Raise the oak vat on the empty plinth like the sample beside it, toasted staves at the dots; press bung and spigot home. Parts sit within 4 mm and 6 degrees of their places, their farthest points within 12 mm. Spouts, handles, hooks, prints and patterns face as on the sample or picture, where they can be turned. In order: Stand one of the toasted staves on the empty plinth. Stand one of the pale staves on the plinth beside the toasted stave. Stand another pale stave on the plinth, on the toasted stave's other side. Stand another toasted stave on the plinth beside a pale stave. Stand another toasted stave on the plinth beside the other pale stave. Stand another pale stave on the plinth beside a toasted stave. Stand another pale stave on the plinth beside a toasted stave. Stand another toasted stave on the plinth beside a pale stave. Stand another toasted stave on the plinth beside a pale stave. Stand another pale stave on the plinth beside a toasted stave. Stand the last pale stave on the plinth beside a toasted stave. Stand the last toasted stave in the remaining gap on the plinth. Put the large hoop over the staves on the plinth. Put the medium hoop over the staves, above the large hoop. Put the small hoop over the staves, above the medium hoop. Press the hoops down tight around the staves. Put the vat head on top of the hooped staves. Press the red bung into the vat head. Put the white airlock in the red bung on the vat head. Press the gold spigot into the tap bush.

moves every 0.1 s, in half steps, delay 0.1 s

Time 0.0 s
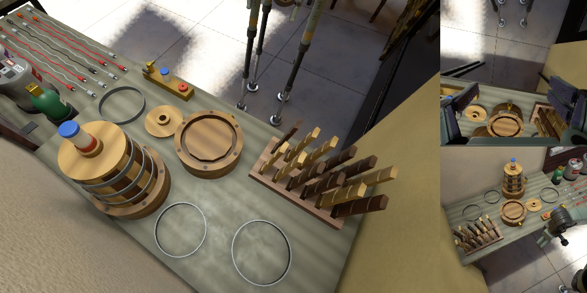C563 R538598409500600500592500461120e484567475

hold
R500494500
R500480500e500482500
R500466500e500464500
R500460500e500456500
R500468500e500464500
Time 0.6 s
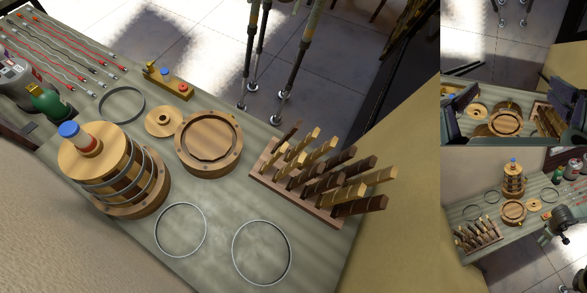C563 R538593409500600500592500461120e484563475

R500482500e500480500
hold
hold
hold
hold
B502500500
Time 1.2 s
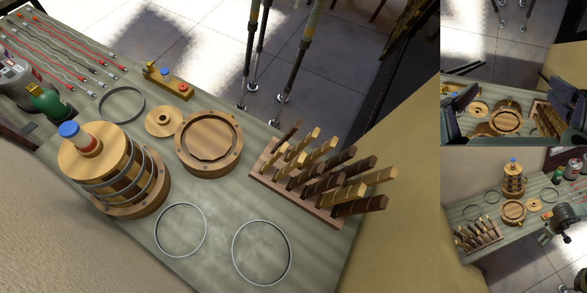C563 R538590409500600500592500461120e484558475

B510500500
B523500499
B538500499
B550500498
B558499498
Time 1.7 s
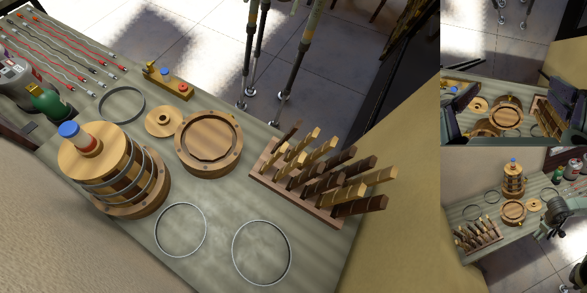C563 R533590399500600500592500461120e480558467

B562499498
B565499498
B563500498
B556500499
B548500499
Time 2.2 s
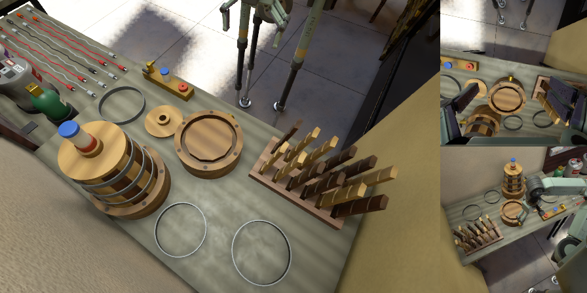C563 R519590369500600500592500460120e467558439

B538500499
B524500499
B510500500
hold
hold
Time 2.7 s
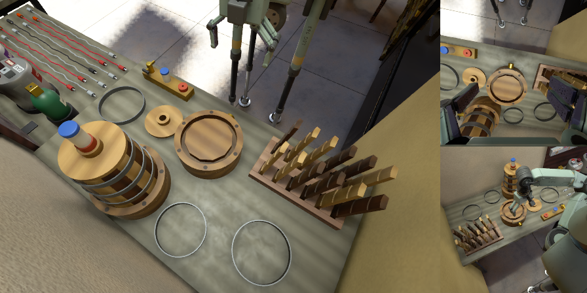C563 R513590356500600500592500460120e460558423

hold
hold
hold
hold
R508504493500520500460e505492496
R518508485500544500460e506490485
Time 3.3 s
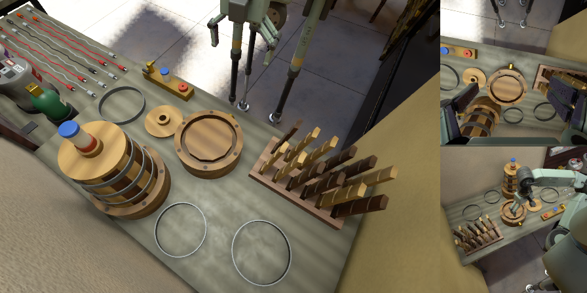C563 R513590356500600500591500459120e460558423

R527512476498568499460e503494470
R532514472498580499460e501502457
R535516469499588497460e500504450
R536518467498590499460e500512443
R535516469496590498460e501512444
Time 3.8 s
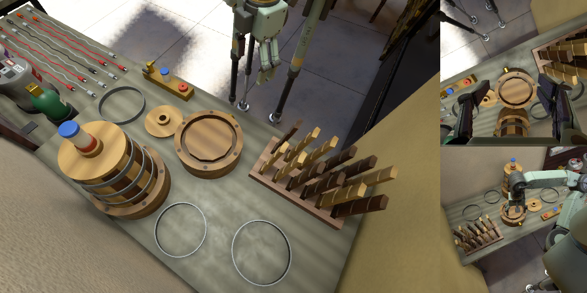C563 R521593349501600499545499411084e461557415

R535516469496592498460e504512443
R535516469496590500460e508508445
R535518469497590501500e514504446
R536516467497592501500e517502445
R536516467497592501500e517506441
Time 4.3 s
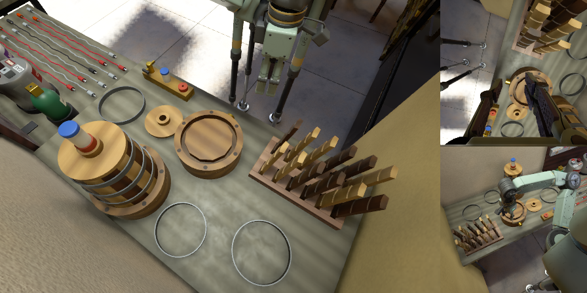C563 R531598341499600497465497406039e463559400

R535516469497592501500e518510439
R535518469497592501500e521510441
R535516469497592501500e525506443
R535516469499590502500e528500449
R535516469499592502500e530502450
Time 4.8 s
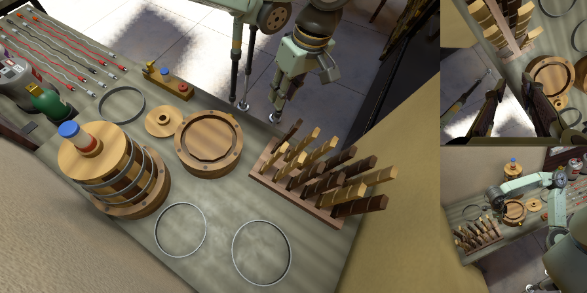C563 R540602333495600498408495462031e469561384

R535518469499592502500e530510446
R537516470499592502500e531504453
R534516471499586502500e531500460
R527512476499570502500e524508465
R519508483499552502500e517504477
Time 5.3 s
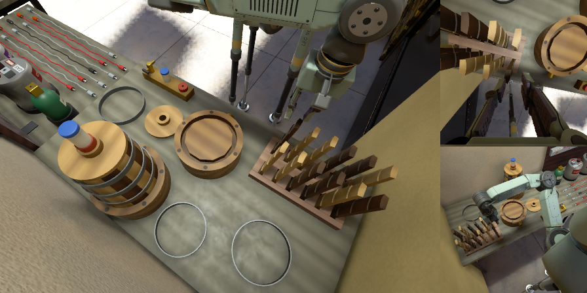C563 R548606326493600503406493534031e477561371

R509504491500530500500
R504502497
R502500501498500499500
R500500500
R500504500
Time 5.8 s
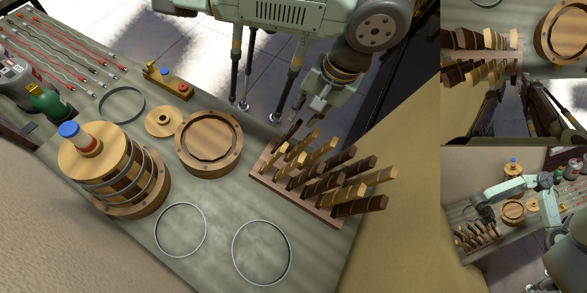C563 R551607323494600504417493555031e479562368

R498524499
R496544500
R495552502503502504500
R496548503
R497530501503500504500
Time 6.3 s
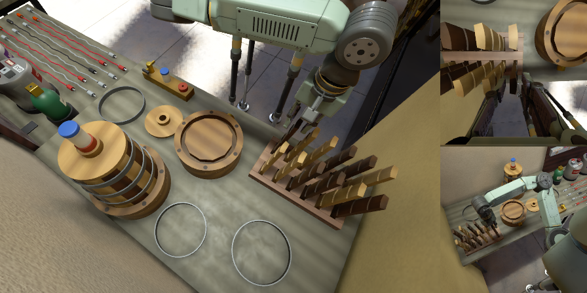C563 R550616323492600505418491556031e478564368

hold
R500500500
R502498501500500500469
hold
R500500500
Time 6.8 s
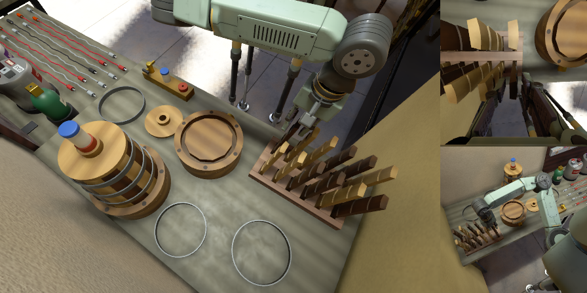C563 R550619324491599506418490556029e478565367

hold
hold
hold
hold
hold
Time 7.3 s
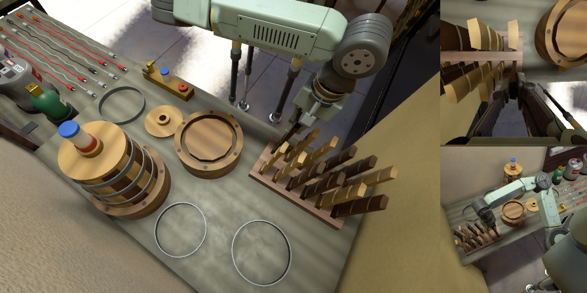C563 R550619324491599506418490556012e478565367

hold
hold
hold
hold
R500480500
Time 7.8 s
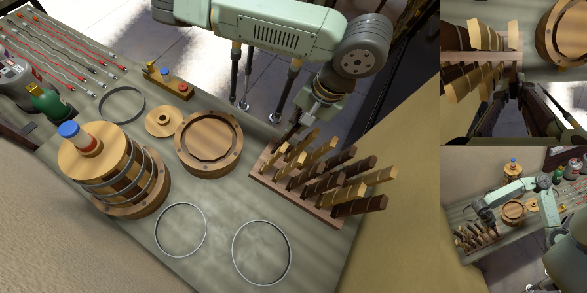C563 R550619324491599506418489556011e478565367

R500458500
R497440501498500499500
R492434502496500498500
R474440506496500495500
R453450511495500493500
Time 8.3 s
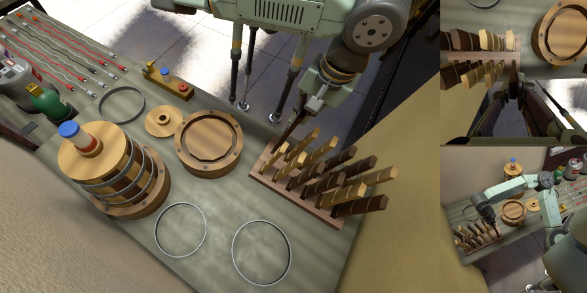C563 R549608324492600505417491556011e479561369

R422460516496500491500e446518557
R402468521e439528565
R387480522497500496500
R381492526
R378498526499498497500e449528588
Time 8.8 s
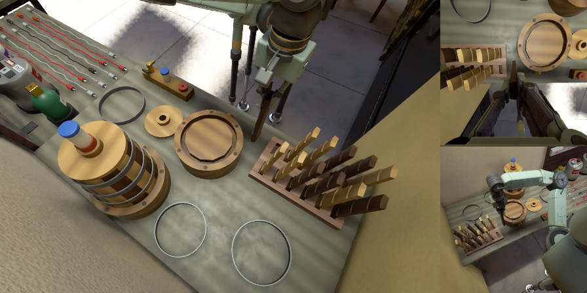C563 R525598329499600500417499556011e466565385

R378500526499498497500e460512597
R381500526499500497500e471504598
R381502526498500499500e481498597
R381502526498500499500e486506584
R388500525498500499500e495496579
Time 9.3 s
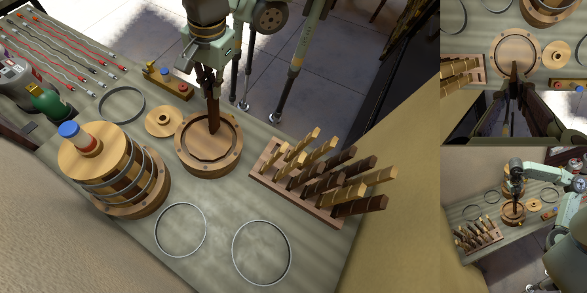C563 R497598335502600499417502555011e456569410

R410500519498500499500e499494559
R432498515498500499500
R467500507
R490500501
hold
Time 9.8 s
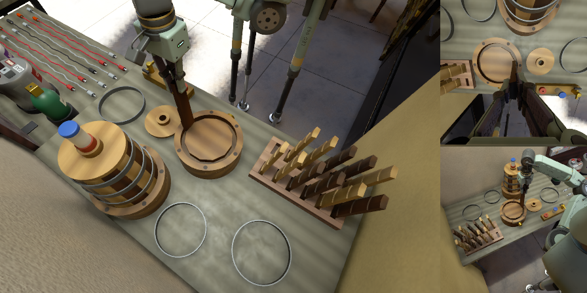C563 R476598340503600497417504555011e454570423

hold
hold
hold
R496504503
R495510504
R496514503
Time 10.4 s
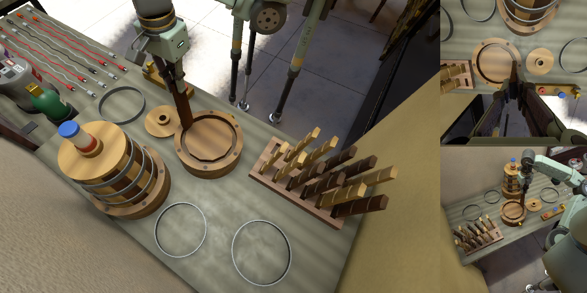C563 R475598340503600498417504555011e454570423

R497512501
R494508503
R492506507
R495508504
R503510499502500501500
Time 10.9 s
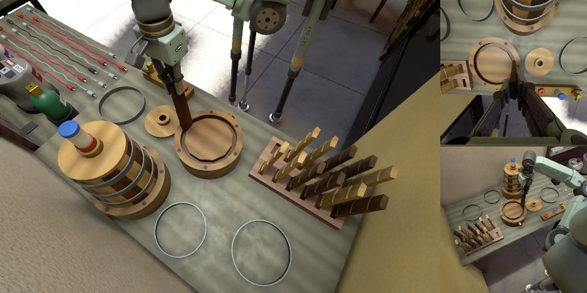C563 R474601341503600497417504555011e454572425

R511512492507500508500
R521512487510500515500
R525516484510500515500
R522518485508500514500
R512512491
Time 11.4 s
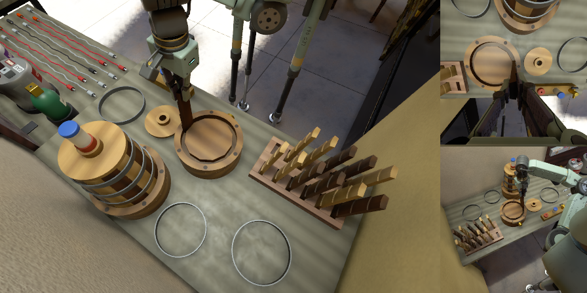C563 R478605338495600504417493555011e455569420

hold
hold
R500500500499500497515
hold
hold
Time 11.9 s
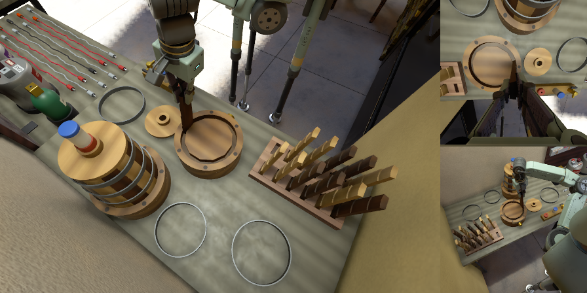C563 R479606338493600505417491555012e456567418

hold
hold
hold
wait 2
R503474499
R506450497500500500504
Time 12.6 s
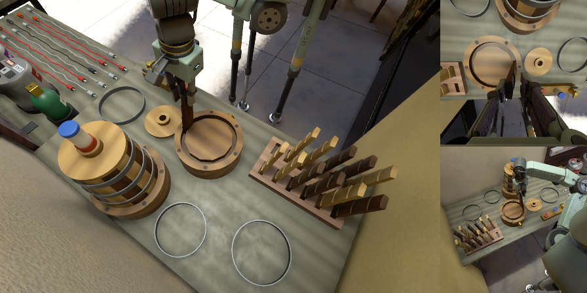C563 R479606338493600505417492555026e455568418

R513444493
R523456488
R545472477
R569486465
R590500454
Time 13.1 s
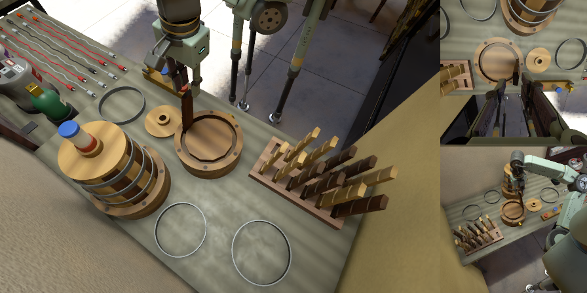C563 R485594335493600505417492555030e459561413

R602510447
R606520444e530490416
R605526446e524518403
R608534445e528524399
R605536446498500499500e538514411
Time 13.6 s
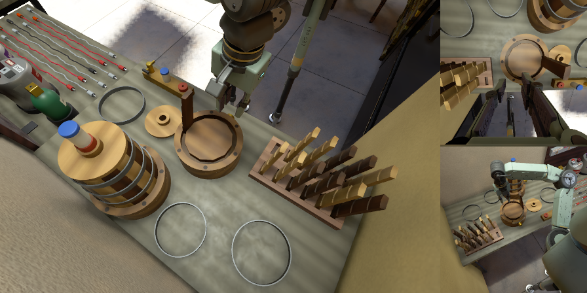C563 R511597321493600505417491555030e466558392

R601534449
R599532449
R580528459e539520433
R555520471e523534446
R528510486e509526471
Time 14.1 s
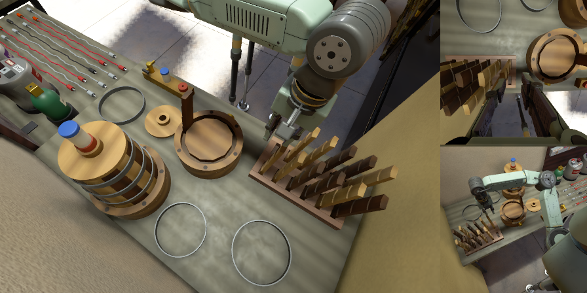C563 R536606308493600505417491555030e479561369

hold
R500500500498500499500
hold
R498506499
R497524501
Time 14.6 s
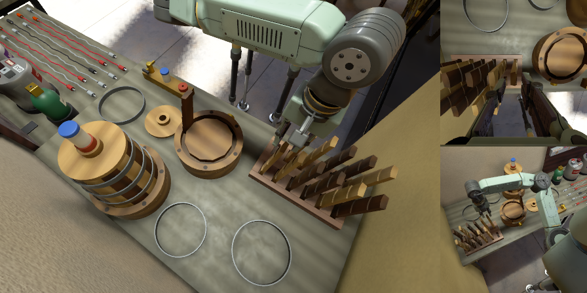C563 R540607307493600504417492555030e480564366

R496544500500502500500
R495554502502502501500
R496550503503500504500
R497530501503500504500
hold
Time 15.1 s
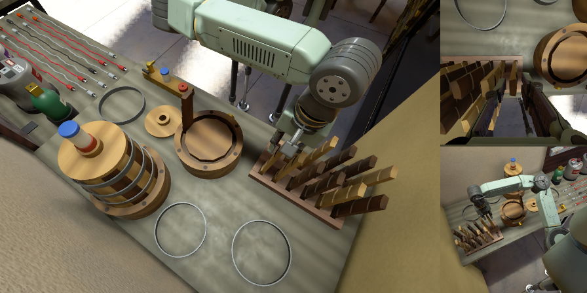C563 R539616307493600505417492556030e478568365

hold
R500500500500500500470
R500500500
hold
hold
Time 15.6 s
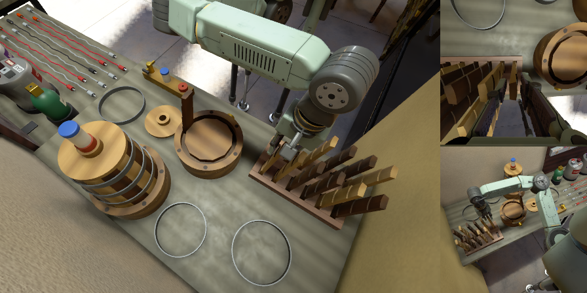C563 R539619307492599506418490556023e478568365

hold
hold
hold
hold
hold
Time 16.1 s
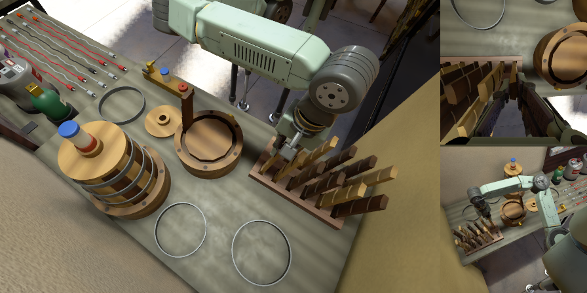C563 R539619307492599506418490556011e478568365

hold
hold
hold
R500476500
R499452502
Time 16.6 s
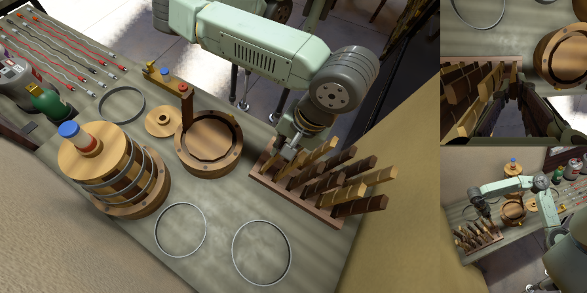C563 R539619307492599506418490556011e478568365

R495434502498498499500
R486428504497496496500
R463432509497492494500
R437444515496486491500
R405462523496480491500e442520559
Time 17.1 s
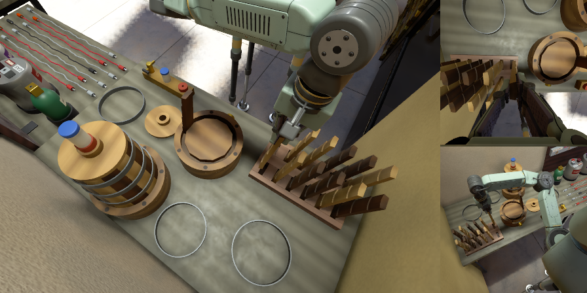C563 R533602308495600503415494552011e478563369

R386482528497476494500
R373496531499472497500
R369500530499472497500e448522577
R368502532499472497500e455512585
R370500533499470497500e467500589
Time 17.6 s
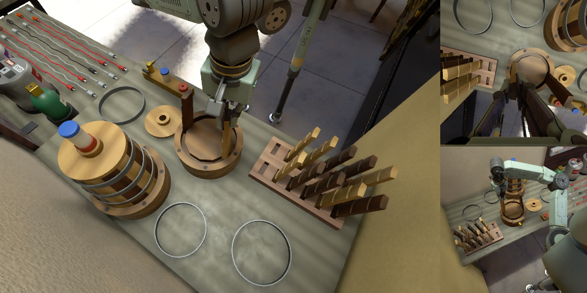C563 R502598316500600500405500531011e462569387

R372500537499470497500e474498584
R378500540499472497500e477508574
R401500539499478497500e488498564
R431502535501486498500e495490550
R466500520500492500500e500490530
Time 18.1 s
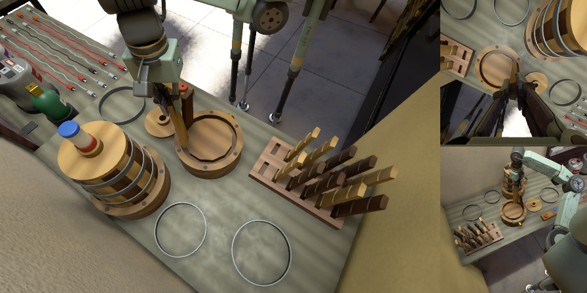C563 R474598325504600499401504510011e456570408

hold
R499500502
hold
hold
R508502511
R514508519502500501500
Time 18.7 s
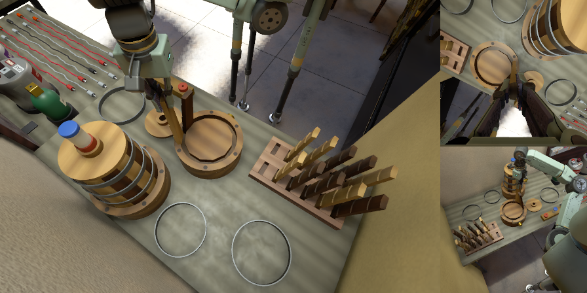C563 R470598328504600499400504506011e455569412

R512510516
R503510506
R493510501
R488506500
R493506501
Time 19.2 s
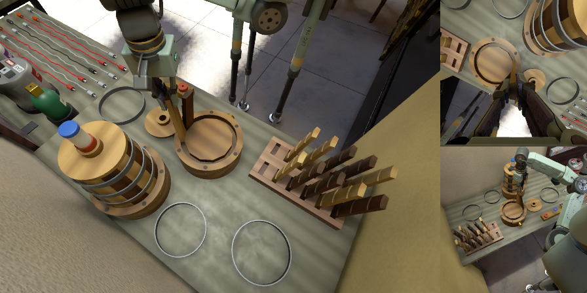C563 R471601331503600500400503506011e455570415

R502510501
R514514499501500510500
R524514497502500517500
R529516498501500519500
R523518499500500516500
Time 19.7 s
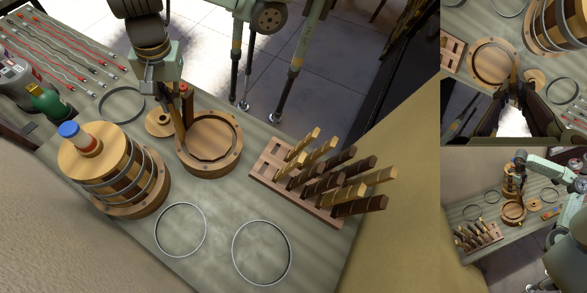C563 R473603330499600500400499506011e455569414

R513512501
hold
R500500500
hold
R500500500501500498515
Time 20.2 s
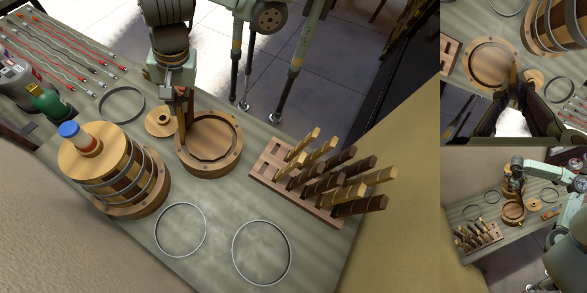C563 R476606330491600500401491506011e456567413

hold
hold
hold
hold
hold
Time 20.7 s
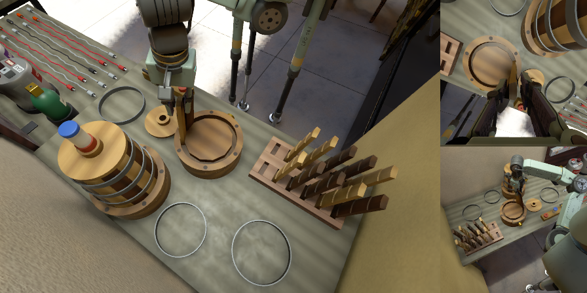C563 R476606330492600501401492506026e456568413

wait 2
R503470499
R508444498500500500504
R520440493499502502500
R536460488500506500500
R565476474500514500500
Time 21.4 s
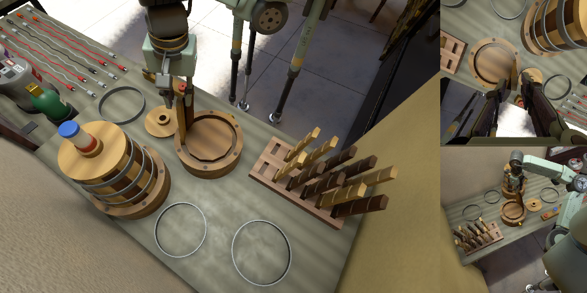C563 R478597330491600501401491507030e458563412

R592488462500520500500
R613500453500522500500e532480422
R622512449500524500500e530500405
R622524449501526498500e536502406
R625528448499526497500e541510401
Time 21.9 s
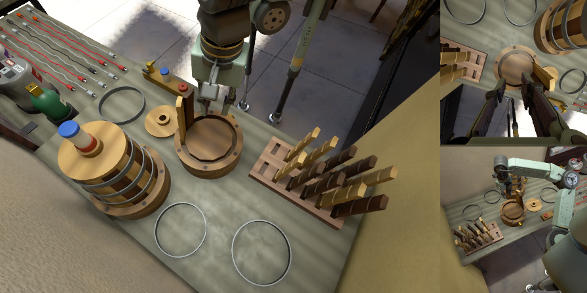C563 R502595320491600502403491524030e465558395

R622530449498526499500e545516402
R619534449498526499500e555510409
R618534451498526499500e562512413
R615532454498524499500e563528411
R593528460498520499500e553526429
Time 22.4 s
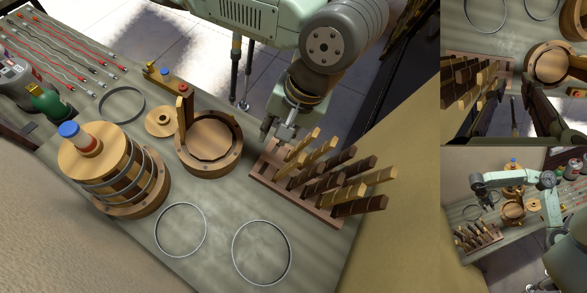C563 R534603306493600504411491546030e479560369

R567522471498514499500
R534512484498508499500
R509504496
hold
hold
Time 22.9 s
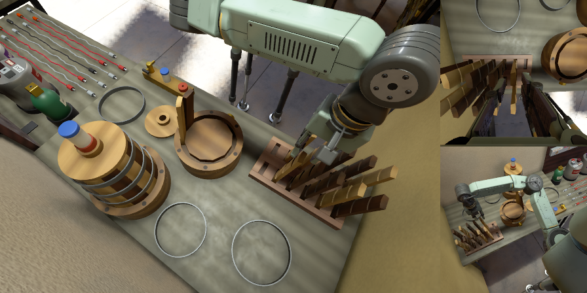C563 R549608300493600505417491555030e489563358

R500524500
R497546501
R495556502502500501500
R495548502503502504500
R496528503
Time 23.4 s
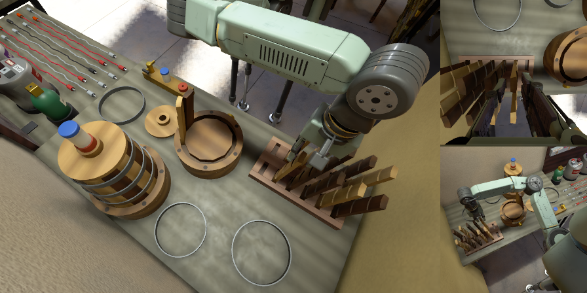C563 R549614300493600505417492555030e487566358

R499510502
hold
R500500500500500500470
hold
hold
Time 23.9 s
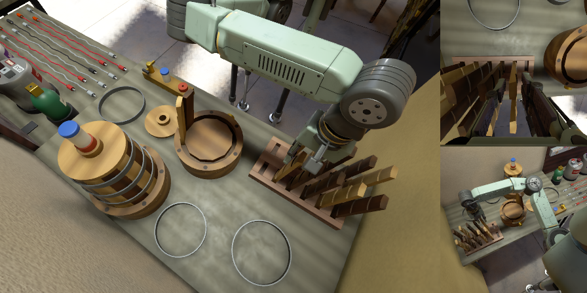C563 R548619300492600506418490556030e487567357

hold
hold
hold
hold
hold
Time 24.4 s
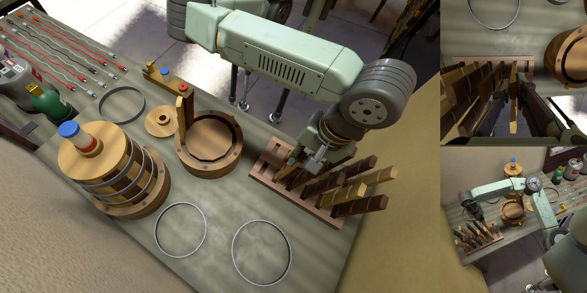C563 R548619300492599506418490556012e487567357

hold
hold
hold
hold
R500478500
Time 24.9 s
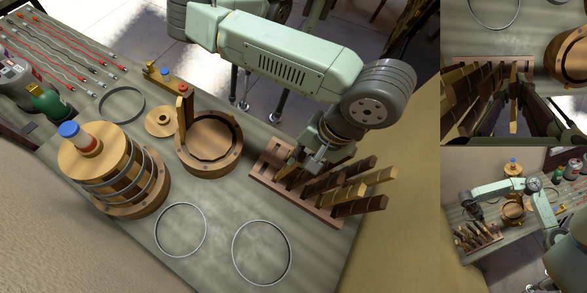C563 R548619300492599506418490556011e487567357

R500456500
R499438502
R492434507499502497500
R475442520497506494500
R456454535493510492500
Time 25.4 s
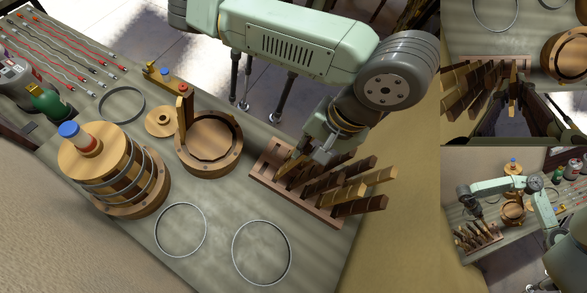C563 R548608301492600505418491556011e488563359

R432464554495516493500
R414468569497520494500e427496587
R405478578499522497500e425504598
R401490580499524497500e429510604
R398498581499526497500e434516612
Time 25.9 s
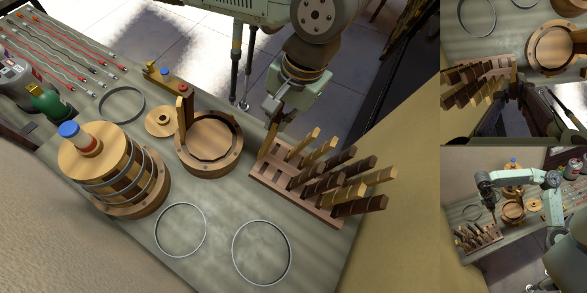C563 R530598316499600501426499568011e471560379

R398500581499524497500
R398502581501524498500
R399502579499524497500
R396502580498524499500
R403500572498522499500e479534605
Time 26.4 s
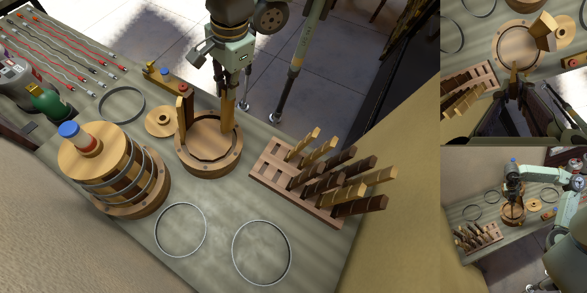C563 R503598337502600498444502583011e457566411

R418500557500518500500e491520586
R441502541500512500500e506494572
R468500521500508500500e511482547
R489500508e506490517
hold
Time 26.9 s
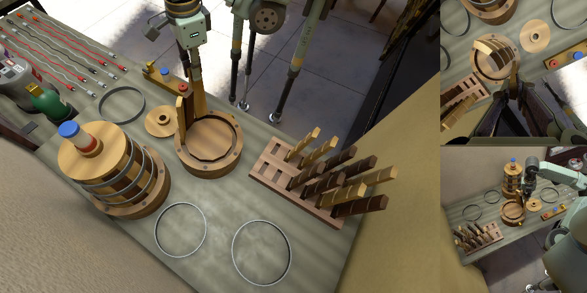C563 R485598350502600496456504590011e456568432

hold
R492504489500498500500
R486508481
R489512483500498500500
R497512494
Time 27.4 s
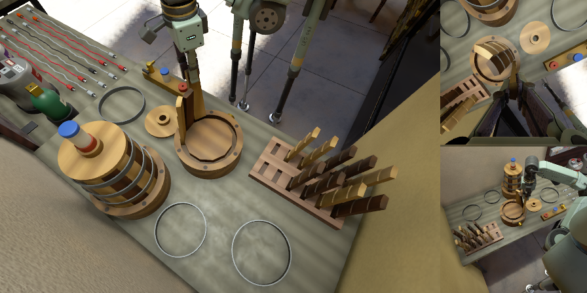C563 R483599348502600497455504589011e455569431

R497508505
R494506511
R496508507
R501510498502500501500
R507512488509500505500
